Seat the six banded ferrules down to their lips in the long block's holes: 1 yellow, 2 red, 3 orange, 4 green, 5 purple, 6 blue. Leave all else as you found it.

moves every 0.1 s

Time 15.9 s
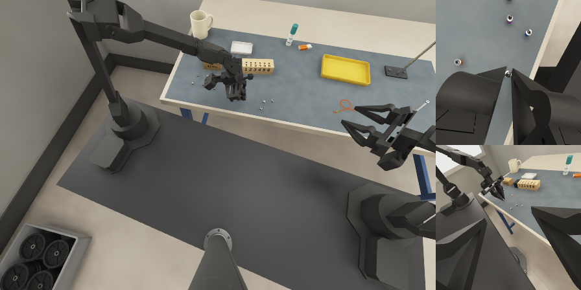C566 R588604317438540568574500568066 L527650366537593495488499401009

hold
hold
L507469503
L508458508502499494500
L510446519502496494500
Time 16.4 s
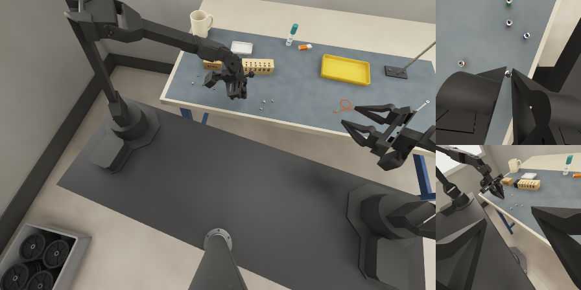C566 R588604317438540568574500568066 L528647367537593495488499401009

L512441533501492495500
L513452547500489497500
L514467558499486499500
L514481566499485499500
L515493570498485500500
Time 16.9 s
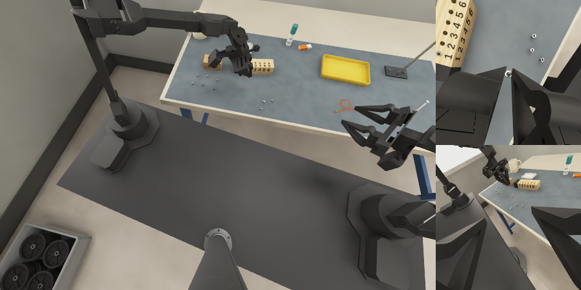C566 R588604317438540568574500568066 L532635385538593499503498400009

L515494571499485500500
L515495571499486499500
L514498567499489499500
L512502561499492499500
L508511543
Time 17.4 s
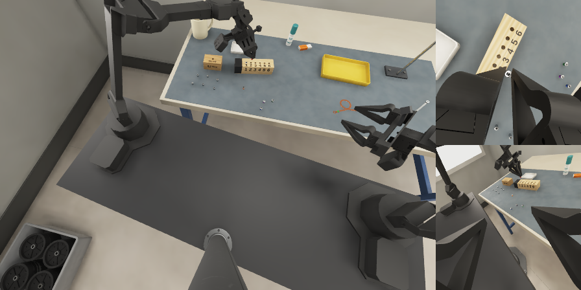C566 R588604317438540568574500568066 L537637410536593503519496402009

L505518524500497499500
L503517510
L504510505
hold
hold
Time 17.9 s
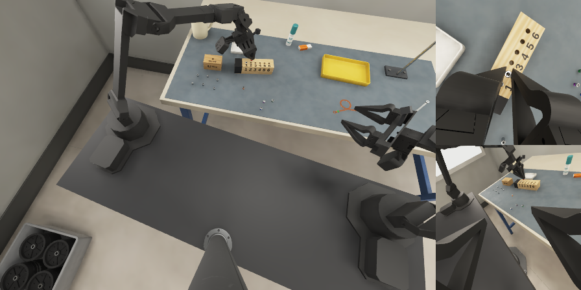C566 R588604317438540568574500568066 L538643414536593504520496402009

L501498501
hold
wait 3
L502485501502500494500
L503475501504500490500
L503470502505501487500
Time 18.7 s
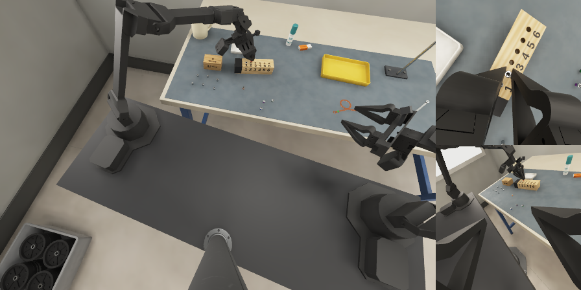C566 R588604317438540568574500568066 L538645413537593503520495402009

L503467502506500487500
L502478502504500490500
L500492501502500495500
L500496501501500497500
L501494502
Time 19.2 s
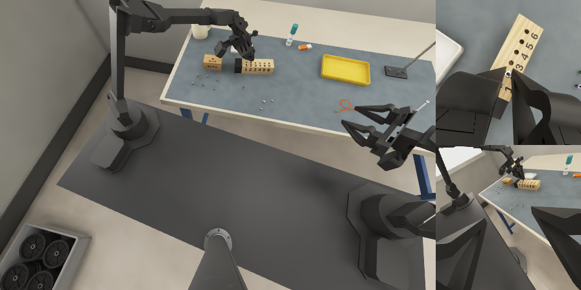C566 R588604317438540568574500568066 L538645413544590505519496402009

L501494502
hold
hold
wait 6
L501494503
L500495503
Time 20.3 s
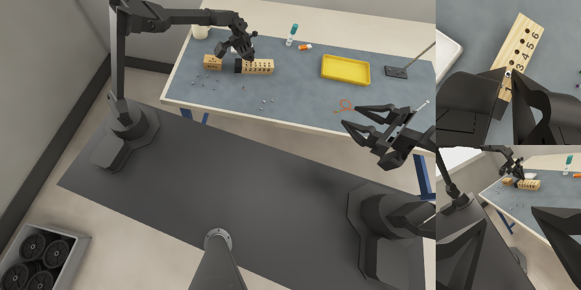C566 R588604317438540568574500568066 L538645413544589505519496402009

L500496503
L500497503
L500498502
L500499502
L500501502
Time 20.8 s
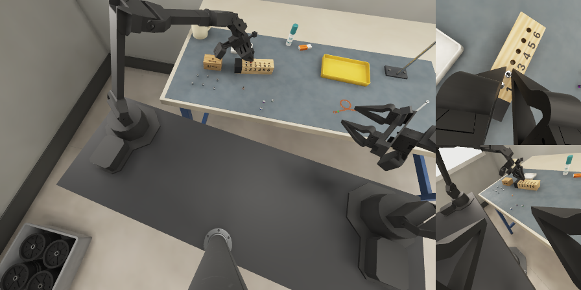C566 R588604317438540568574500568066 L538646413545589505519496402009

L500501502
L500501502
hold
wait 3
L500500501
L500500500
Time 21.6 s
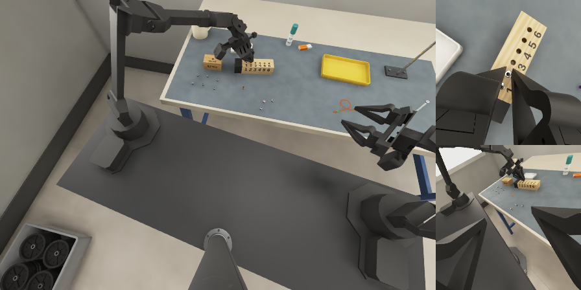C566 R588604317438540568574500568066 L538647413545589505519496402009

L500501500
L500500500
hold
L500499500
hold
hold
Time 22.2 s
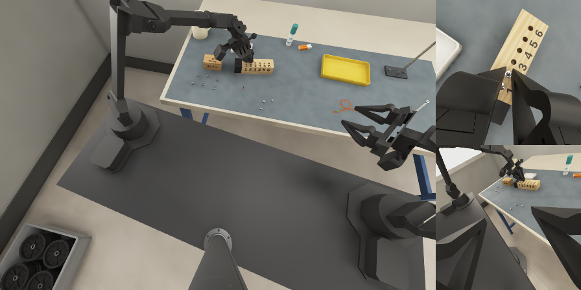C566 R588604317438540568574500568066 L538647413545589505519496402009

hold
L500498500500500499510
L500498500500500499508
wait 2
L501489501502500498500
L502475502503500496500
L501465499504500495500
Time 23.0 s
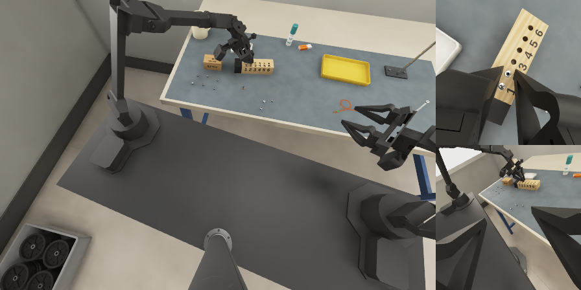C566 R588604317438540568574500568066 L538648413546589505519496402017

L500460493
L497457481504502497505
L493461464503505500500
L489468450503508502500
L487474441503510503500
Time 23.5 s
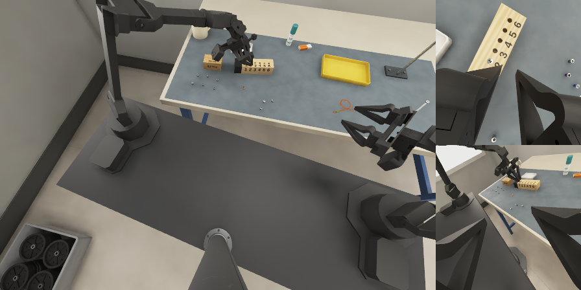C566 R588604317438540568574500568066 L535642403543590504514498401022

L487484443504510503500
L488497451504510502500
L491510464503507501500
L494522478501505500500
L497522488501502500500
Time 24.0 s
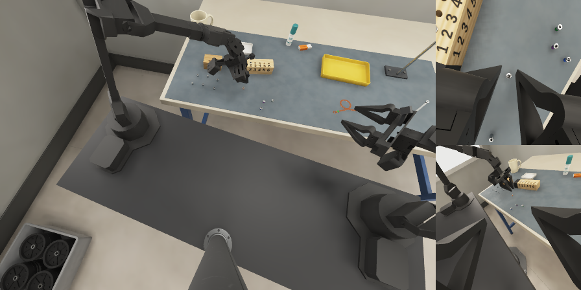C566 R588604317438540568574500568066 L530648387537593501504500400022

L498517495
L499513497500500500500
L500506498
hold
hold
hold
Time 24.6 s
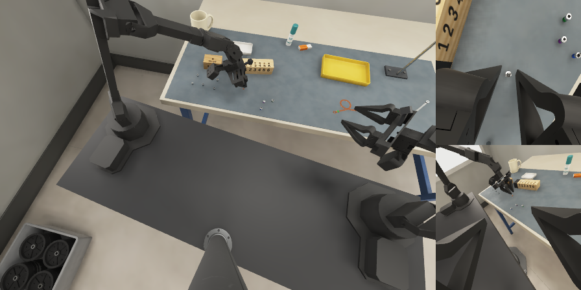C566 R588604317438540568574500568066 L529653386537593501504500400022

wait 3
L501502498
L501505497
L501507497
L501507498
hold
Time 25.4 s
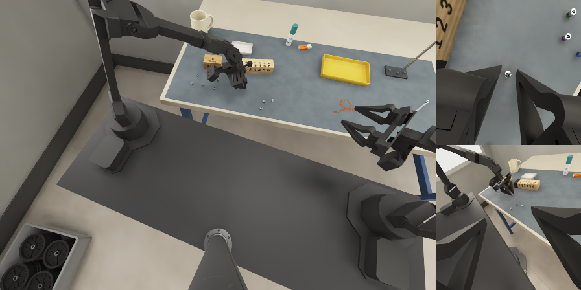C566 R588604317438540568574500568066 L529655386537593501504500400022

hold
hold
hold
L502498499500501499478
hold
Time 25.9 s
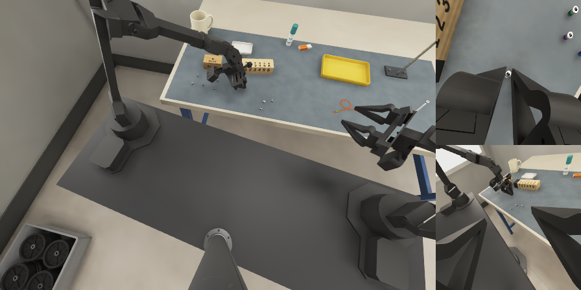C566 R588604317438540568574500568066 L529656386537593501504500400008

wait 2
L503489500501500498500
L506471502502500496500
L508460503502500495500
L508455503503500494500
L509456503
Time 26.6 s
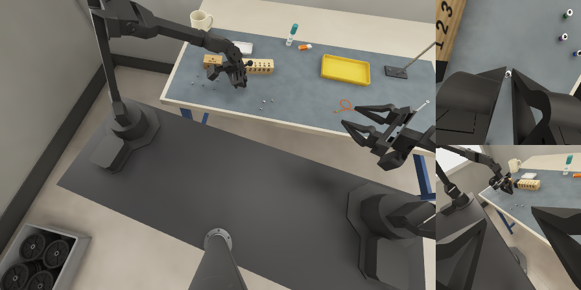C566 R588604317438540568574500568066 L529653386537593501503499400009

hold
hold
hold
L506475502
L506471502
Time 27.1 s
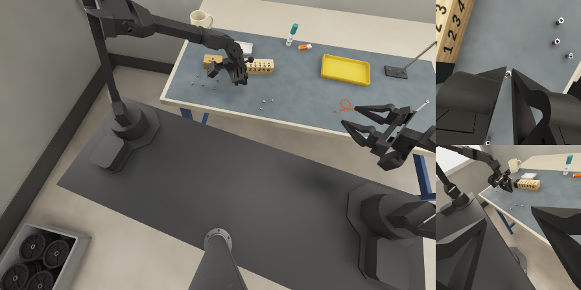C566 R588604317438540568574500568066 L530650386537593501503500400009

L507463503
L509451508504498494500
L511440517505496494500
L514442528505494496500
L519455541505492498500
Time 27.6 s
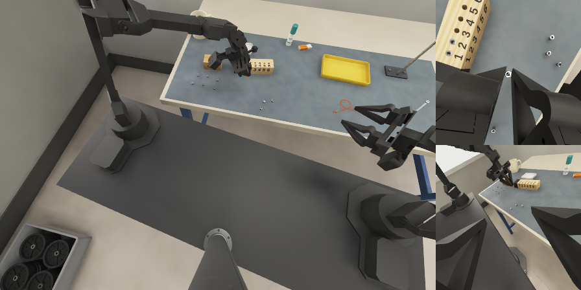C566 R588604317438540568574500568066 L532639390538592505507503400009

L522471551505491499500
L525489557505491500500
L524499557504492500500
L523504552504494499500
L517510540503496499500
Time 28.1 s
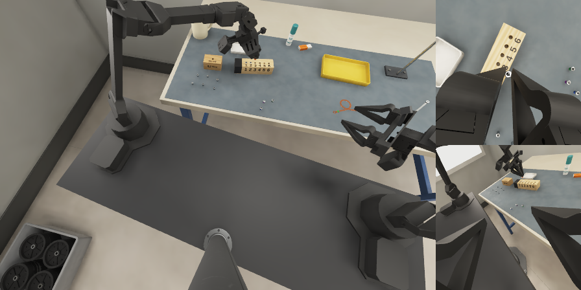C566 R588604317438540568574500568066 L541637410536592514517508402009

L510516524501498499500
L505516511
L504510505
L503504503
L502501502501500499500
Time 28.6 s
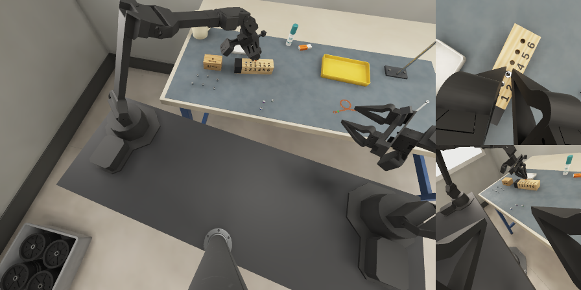C566 R588604317438540568574500568066 L542643414536592514518508402009

hold
hold
L501496501
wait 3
L502484501502500494500
L503474501504500489500
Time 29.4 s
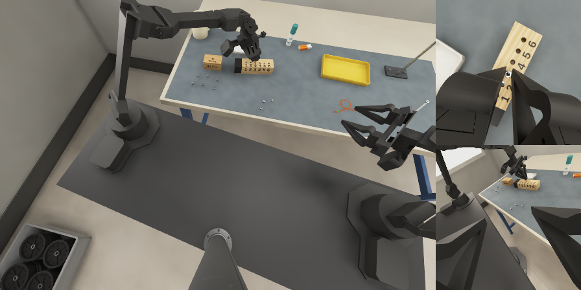C566 R588604317438540568574500568066 L542644414536592514518508402009

L504469501504501486500
L505463502505501484500
L504463502505501484500
L503470502504500485500
L502483502502500489500
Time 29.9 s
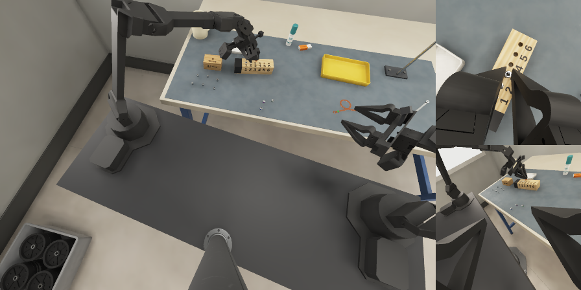C566 R588604317438540568574500568066 L543643413546587515517508402009

L501494503501499494500
L500496503
L500496502
hold
L501494502501500498500
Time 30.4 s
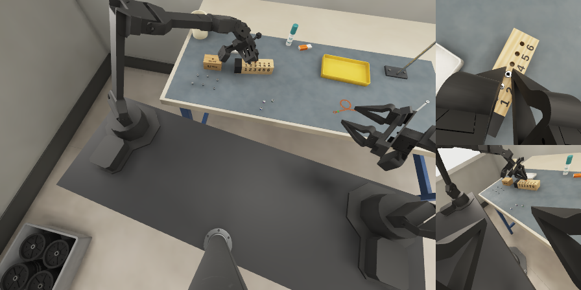C566 R588604317438540568574500568066 L543645413550585515518507402009

L501493502
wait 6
L500494502
L500495502
L500497503
L500497503
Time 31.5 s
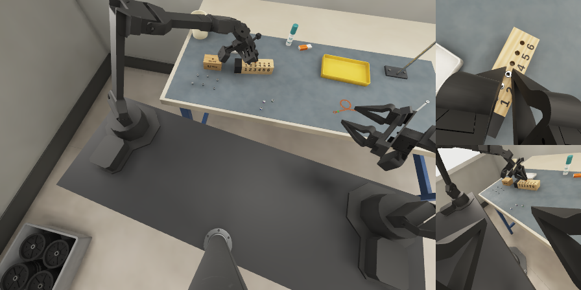C566 R588604317438540568574500568066 L543645413551585515518507402009

L500498502
L500500502
L500501501
L500501501
L500500501
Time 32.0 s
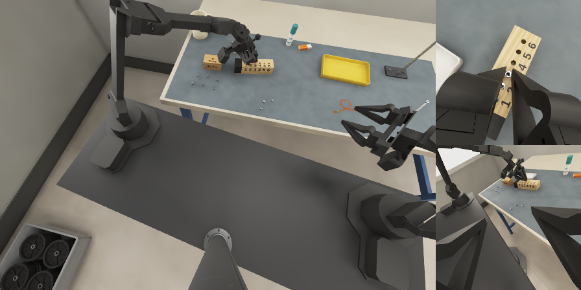C566 R588604317438540568574500568066 L543646413551585515518507402009

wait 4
L500499501
L500500500
L500501500
hold
L500501500
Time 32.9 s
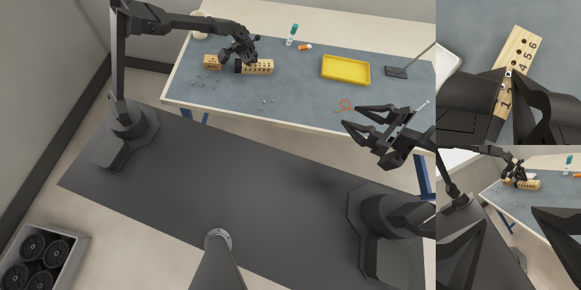C566 R588604317438540568574500568066 L543647413551584516518507402009

hold
hold
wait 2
L500499500500500500510
L500499500500500500508
L500498500
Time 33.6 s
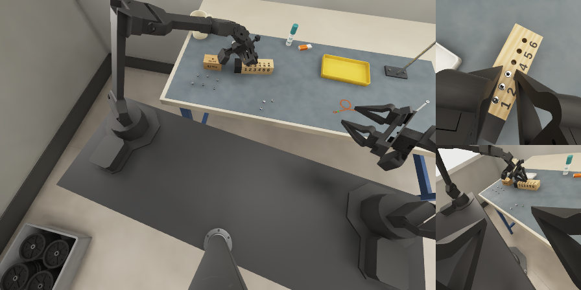C566 R588604317438540568574500568066 L543648413551585515518507402017

hold
L501488501501500498500
L502473502503500495500
L505460500504500494500
L509452495504501493500
L514448484504503494505
L520451468503506496500
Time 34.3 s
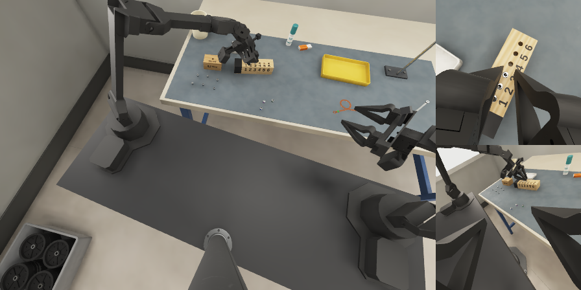C566 R588604317438540568574500568066 L543645412552584516518507402017

L523462454501509500500
L525478445499512504500
L525487440498513506500
L525491438497514507500
L525497437497514508500
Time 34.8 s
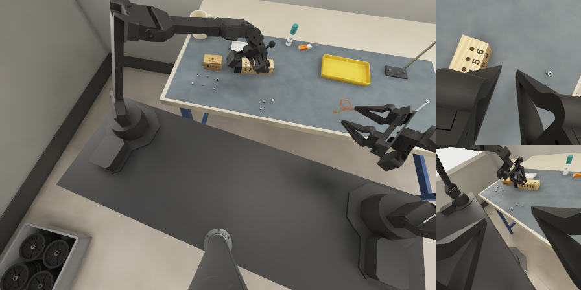C566 R588604317438540568574500568066 L551640392547588506503505400022

L525499437497514507500
L522506442498513506500
L516518451498510504500
L510525465
L506524480499503501500
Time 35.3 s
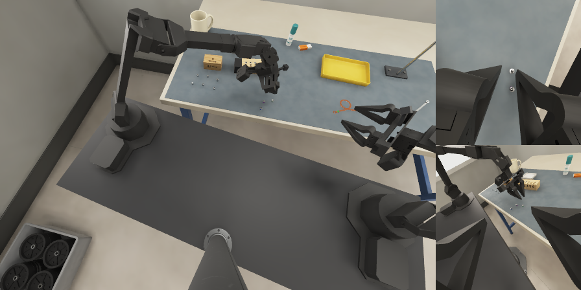C566 R588604317438540568574500568066 L558646371538592496487501401022

L503519490
L502514496
L501507498500501499500
hold
L502499499
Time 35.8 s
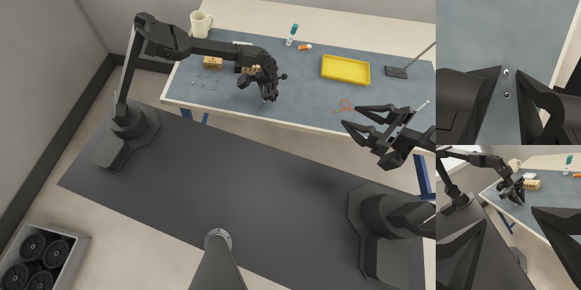C566 R588604317438540568574500568066 L558653369537593495486500401022

hold
hold
L502496499500500498500
hold
hold
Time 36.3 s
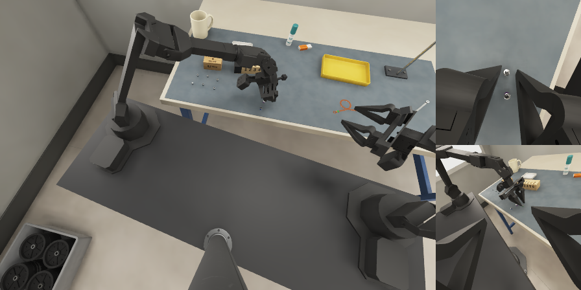C566 R588604317438540568574500568066 L558654369537593495486500401022

hold
hold
L503497501
L503499503
L503501503
L503501503
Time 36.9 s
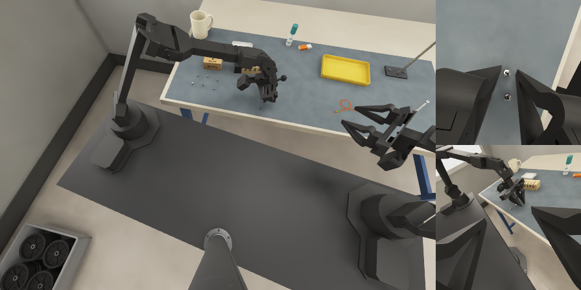C566 R588604317438540568574500568066 L558655369537593495486500401022

hold
L502498502
hold
L502496502500500498478
hold
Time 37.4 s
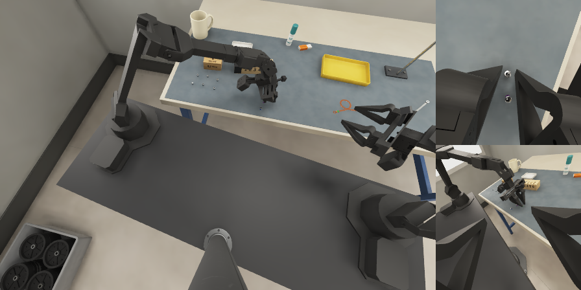C566 R588604317438540568574500568066 L558655369538592495486500401020

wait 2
L501493502
L504477503501499496500
L506460504502499494500
L507453504
L507448503
hold
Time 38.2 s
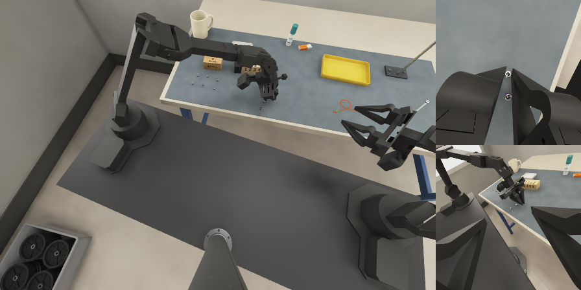C566 R588604317438540568574500568066 L558654370537593495486500401009

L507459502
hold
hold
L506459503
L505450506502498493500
